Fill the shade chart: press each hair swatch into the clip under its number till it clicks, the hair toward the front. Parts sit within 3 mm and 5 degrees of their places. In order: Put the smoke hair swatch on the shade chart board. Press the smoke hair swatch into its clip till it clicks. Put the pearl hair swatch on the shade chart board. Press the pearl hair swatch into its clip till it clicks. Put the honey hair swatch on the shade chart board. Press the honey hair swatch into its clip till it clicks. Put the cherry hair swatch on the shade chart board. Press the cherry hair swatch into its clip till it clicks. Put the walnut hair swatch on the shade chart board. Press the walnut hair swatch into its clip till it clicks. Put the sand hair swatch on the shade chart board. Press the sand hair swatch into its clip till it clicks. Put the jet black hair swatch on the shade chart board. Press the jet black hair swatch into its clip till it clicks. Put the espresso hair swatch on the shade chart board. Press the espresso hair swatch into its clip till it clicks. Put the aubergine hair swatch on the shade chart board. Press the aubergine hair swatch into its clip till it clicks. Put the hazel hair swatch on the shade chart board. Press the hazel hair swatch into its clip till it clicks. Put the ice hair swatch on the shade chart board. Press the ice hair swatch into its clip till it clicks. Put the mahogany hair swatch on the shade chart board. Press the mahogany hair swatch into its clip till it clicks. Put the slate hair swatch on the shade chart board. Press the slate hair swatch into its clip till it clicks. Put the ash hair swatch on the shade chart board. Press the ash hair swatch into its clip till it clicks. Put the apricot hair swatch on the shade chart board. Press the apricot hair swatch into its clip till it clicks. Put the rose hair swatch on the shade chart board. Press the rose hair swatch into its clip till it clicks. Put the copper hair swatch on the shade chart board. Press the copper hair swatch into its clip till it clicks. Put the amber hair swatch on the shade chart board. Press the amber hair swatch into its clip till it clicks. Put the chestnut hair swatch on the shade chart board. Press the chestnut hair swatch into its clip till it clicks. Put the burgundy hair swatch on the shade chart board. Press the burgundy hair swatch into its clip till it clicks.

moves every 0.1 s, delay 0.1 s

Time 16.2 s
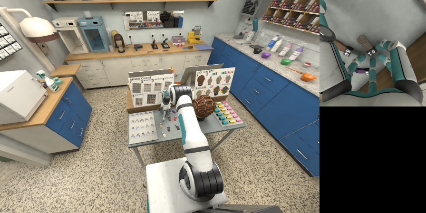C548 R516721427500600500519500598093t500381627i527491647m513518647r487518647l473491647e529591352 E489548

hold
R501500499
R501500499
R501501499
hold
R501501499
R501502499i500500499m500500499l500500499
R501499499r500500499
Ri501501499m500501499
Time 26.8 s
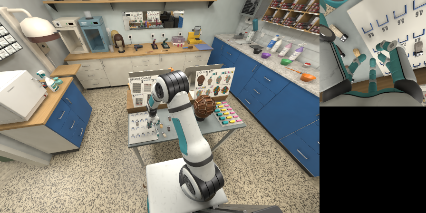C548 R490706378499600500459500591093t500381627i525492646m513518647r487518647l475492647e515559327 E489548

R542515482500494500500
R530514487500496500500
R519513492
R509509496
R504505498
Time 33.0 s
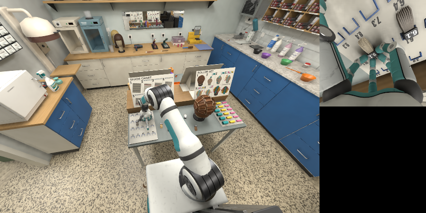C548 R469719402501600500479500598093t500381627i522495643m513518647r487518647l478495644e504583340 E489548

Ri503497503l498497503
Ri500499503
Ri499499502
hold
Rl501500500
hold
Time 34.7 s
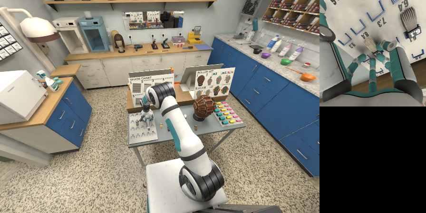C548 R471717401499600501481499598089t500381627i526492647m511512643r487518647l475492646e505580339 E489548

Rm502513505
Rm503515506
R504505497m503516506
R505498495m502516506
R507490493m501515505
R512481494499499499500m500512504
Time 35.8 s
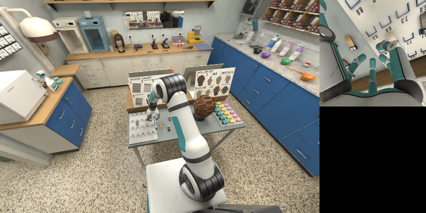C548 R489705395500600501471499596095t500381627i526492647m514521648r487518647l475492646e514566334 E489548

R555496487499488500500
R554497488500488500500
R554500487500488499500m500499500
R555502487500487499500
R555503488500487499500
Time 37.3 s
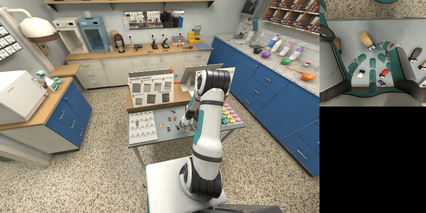C548 R560715380500600500428500569093t500381627i526492647m513518647r487518647l475492646e553561335 E489548

R500500499
hold
hold
hold
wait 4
R499507499
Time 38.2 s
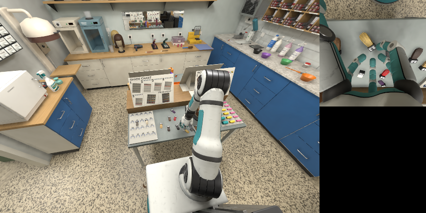C548 R560715380500600500428500570093t500381627i526492647m513518647r487518647l475492646e553561335 E489548

R499514499
R499515499
R500510499
hold
hold
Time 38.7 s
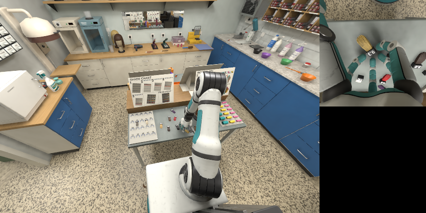C548 R560721380500600500428501570093t500381627i526492647m513518647r487518647l475492646e553565339 E489548

R500499499
hold
Ri494502501l507502501
Ri491503499l508503499
Ri486505493l514505493
Ri486505493l514504493
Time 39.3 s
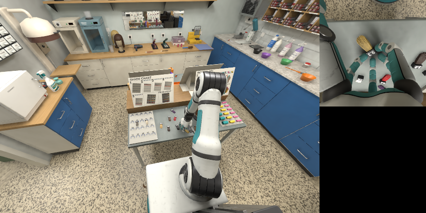C548 R560721380500600500428500570093t500381627i520494647m513518647r487518647l480494646e553566339 E489548

Ri486504492l514504492
Ri486502492l514502492
Ri486501492l514501492
hold
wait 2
R500495500
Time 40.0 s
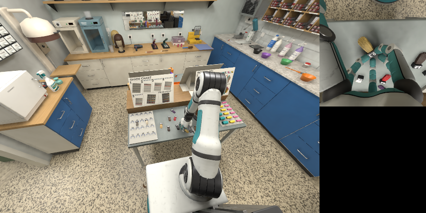C548 R560721380500600500428500570093t500381627i518497645m513518647r487518647l483497644e553566339 E489548

R497489500
R489482500500502500500
R480477500500504500500
R467477502500507500500
R455480503500510500500
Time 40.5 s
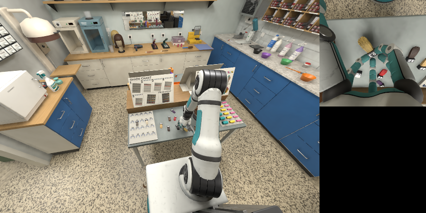C548 R555714380501600500430500572093t500381627i518497645m513518647r487518647l483497644e550560335 E489548

R449485503500512501500
R448490503500513501500
R448494504500514501500
R447497504500515500500
R447500504500515500500
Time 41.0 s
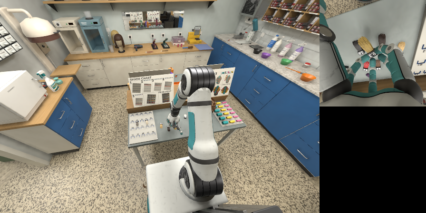C548 R528707382500600500448500585093t500381627i518497645m513518647r487518647l483497644e535557331 E489548

R447502503500514501500
R448504504500514501500
R449506504500513501500
R452509504500511501500
R457512503500508501500
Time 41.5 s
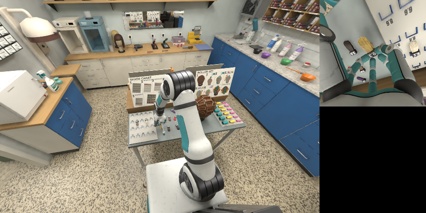C548 R499709384501600500473501596093t500381627i518497645m513518647r487518647l483497644e519562332 E489548

R469513502500505501500
R482512501
R492508500501501501500
R498503500
R501501499
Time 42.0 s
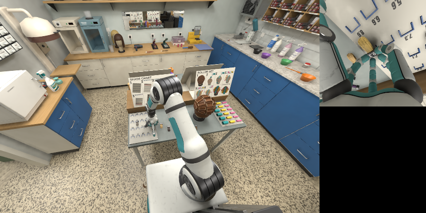C548 R484716385501600500482500598093t500381627i518497645m513518647r487518647l483497644e510569334 E489548

hold
hold
hold
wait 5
R501502500
R501505500500499500500
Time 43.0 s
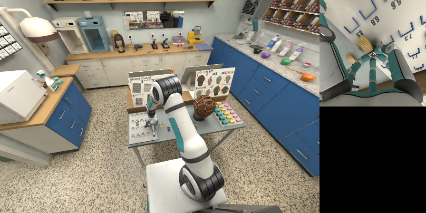C548 R484716385500600500482500598093t500381627i518497645m513518647r487518647l483497644e510569334 E489548

R501505499
R501502499
hold
R501500499
hold
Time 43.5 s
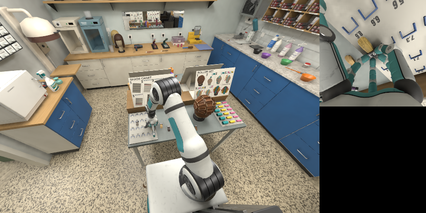C548 R484718385500600500481500598093t500381627i518497645m513518647r487518647l483497644e510571335 E489548

hold
hold
Ri506498500l494498500
hold
Ri506498500l494498500
Ri506497499l494497499
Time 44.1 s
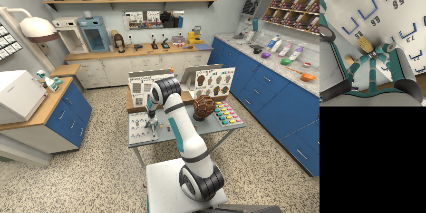C548 R484719385500600500481500598093t500381627i522496644m513518647r487518647l479495644e510571335 E489548

Ri505497501l495497501
Ri502497502l497498502
Rl500499503
Rl501499502
Ri499500501
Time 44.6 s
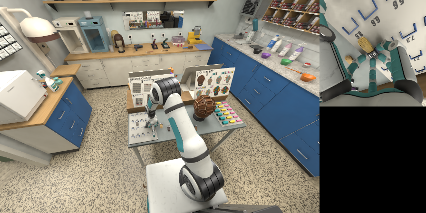C548 R484719385500600500481500598093t500381627i526492646m513518647r487518647l474492646e510571335 E489548

hold
hold
R505489496i499500500
R508481492
R510487490
R510500490
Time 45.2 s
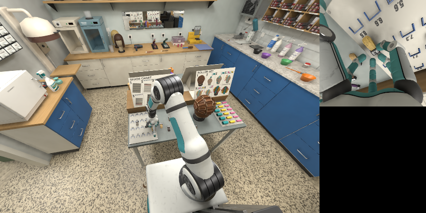C548 R486714383500600500481500598093t500381627i525492647m513518647r487518647l475492646e511567333 E489548

R506507496
R501509502
R500509502
R501510499m501505503
Rm502509504
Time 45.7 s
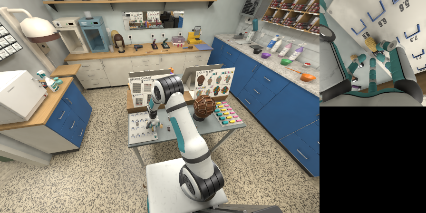C548 R487717383500600501481499598089t500381627i525492647m511513643r487518647l475492646e512568334 E489548

Rm502511505
R503507497m502513505
Rm501514505
R503505497m500514505
R504499495m499514505
R505492494m498512504
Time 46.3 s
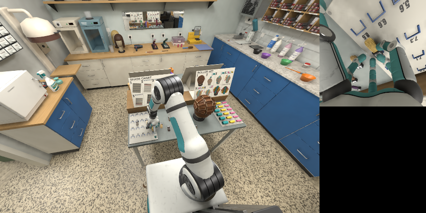C548 R487717383499600501481499598091t500381627i525492647m511515642r487518647l475492646e511568335 E489548

R508483499m497508503
R512476504500502500500m501499502
R522476511500505500500m504495502
R532480519500508500500m504494501
R539487524499510500500m502495500
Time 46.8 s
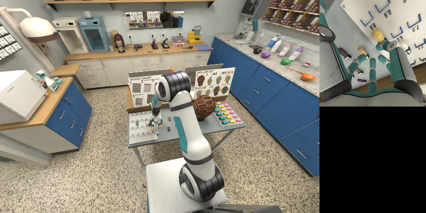C548 R495708386500600500485500599095t500381627i525492647m512522647r487518647l475492646e516562331 E489548

R541492526500511500500
R543496526500511499500
R543498526500512499500
R543502526500512500500
R543505526500512500500
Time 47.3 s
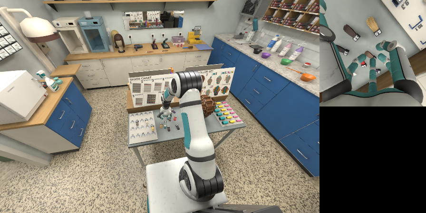C548 R517705400500600500507500600093t500381627i525492647m513518647r487518647l475492646e528563336 E489548

R542507526501512500500
R541509525501511499500
R538512522500509499500
R533514520500507500500
R523514514501505500500
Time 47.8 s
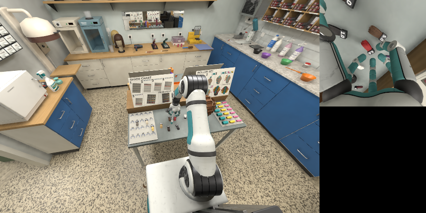C548 R538710414500600499526501596093t500381627i525492647m513518647r487518647l475492646e540572344 E489548

R514512508
R506507503
R502503500
R501501500
hold
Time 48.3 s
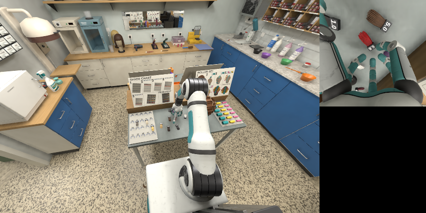C548 R543715417500600500529500596093t500381627i525492647m513518647r487518647l475492646e543578347 E489548

hold
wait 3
R499499498
hold
hold
hold
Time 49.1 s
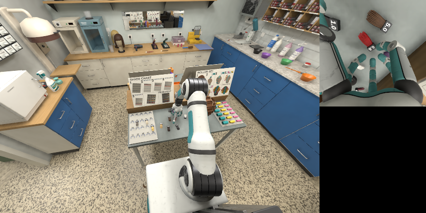C548 R543715417500600500529500596093t500381627i525492647m513518647r487518647l475492646e543578347 E489548

R500507499
R500515498
R500515498
R500509499
hold
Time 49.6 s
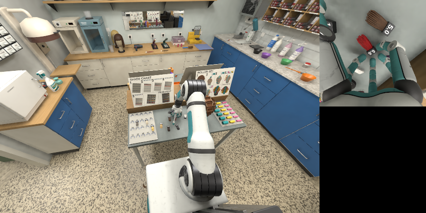C548 R543721417500600500529500596093t500381627i525492647m513518647r487518647l475492646e543581349 E489548

hold
R500499499
hold
Ri493502501l507502501
Ri491503499l509503498
Ri486505494l514505494
Ri486505493l514505493
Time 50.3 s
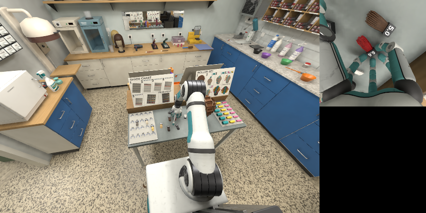C548 R542721417500600500529500596093t500381627i521493647m513518647r487518647l479493647e543582349 E489548

Ri486504493l514504493
Ri486502492l514502492
Ri485500492
hold
Rl513500493
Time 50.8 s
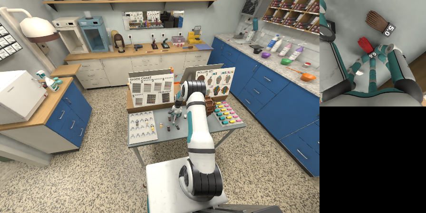C548 R542721417500600500529500596093t500381627i517497645m513518647r487518647l483497645e543582349 E489548

hold
hold
R500495499
R498489497500499500500
R492482492500498500500
R484478487500497500500
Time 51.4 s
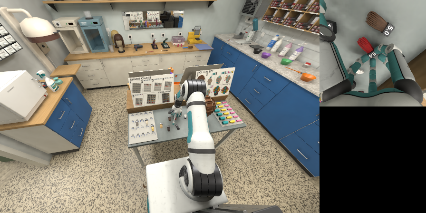C548 R542719416500600500529500596093t500381627i517496645m513518647r487518647l482497645e543580348 E489548

R474478479500496500500
R466481472500494500500
R462485468500492500500
R460489467499491500500
R460493467499491500500
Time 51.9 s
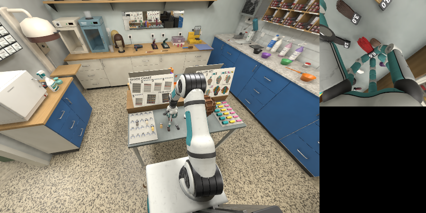C548 R527709405500600501519499598093t500381627i517496645m513518647r487518647l482497645e535567340 E489548

R460496467500490501500
R460498467500490501500
R460499467499490500500
R460501467499490500500
R460503467500490501500
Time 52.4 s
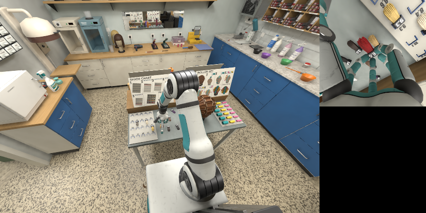C548 R505708387501600500501500600093t500381627i517496645m513518647r487518647l482497645e523560332 E489548

R460505467500491501500
R461506467499492501500
R464509470499493501500
R468511473500494500500
R477512480
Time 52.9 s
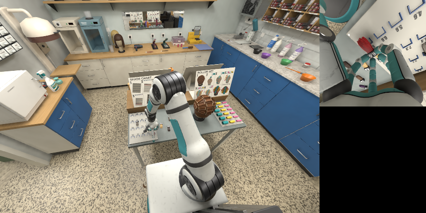C548 R484711369500600500485500599093t500381627i517496645m513518647r487518647l482497645e510560326 E489548

R486511487500499501500
R494507494
R499504498
R501501499
hold
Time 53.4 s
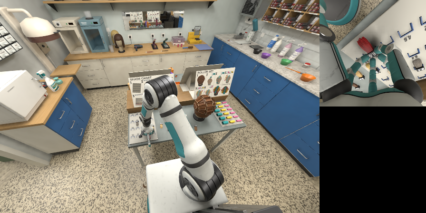C548 R476716363500600500482500598093t500381627i517496645m513518647r487518647l482497645e504563325 E489548

R501499499
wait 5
R502499500
hold
hold
hold
R501502499
